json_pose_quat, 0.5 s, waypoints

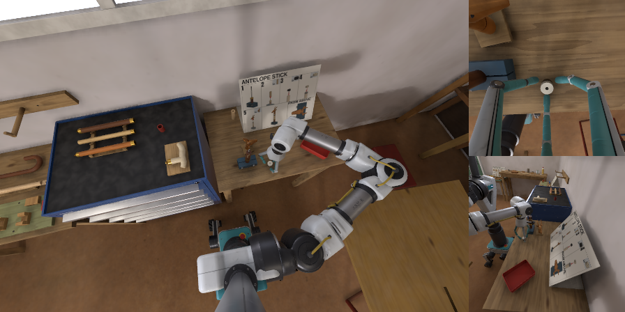R 444 -258 813, 0 0 -100, -50 -87 0, 42, tips 0 -27 200, 24 14 200, -24 14 200. Base. Camera 184 -19 1713, 35 -6 -93, -18 -98 0
{"arm": {"position": [0.444, -0.258, 0.813], "rotation": [0.001, 0.966, -0.260, -0.002], "gripper": 0.042, "thumb": [0.000, -0.027, 0.200], "index": [0.024, 0.014, 0.200], "middle": [-0.024, 0.014, 0.200]}, "base": [0.000, 0.000, 0.000]}

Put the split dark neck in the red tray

{"arm": {"position": [0.451, -0.232, 0.953], "rotation": [0.002, 0.935, -0.355, 0.000]}}
